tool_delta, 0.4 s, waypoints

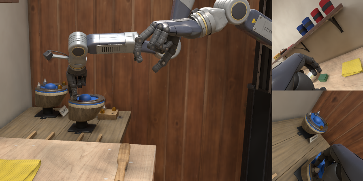R -233 358 1411, 0 100 0, -23 0 97, 13, tips 7 27 123, 17 67 125, 6 44 65, -10 42 58, -22 41 52. L 31 141 898, -48 87 -13, 82 50 29, 36, tips 15 -21 125, 24 -72 125, 6 -72 125, -10 -40 66, -21 -39 59. Base. Camera 501, 0 23 97, 100 -2 0

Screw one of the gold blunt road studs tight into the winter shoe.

R500500494500500500504t507498501i498503500m500500509r500498506l500499505 L500500500500500500499t500500500i500500500m500500500r500500499l500500500 B500500500
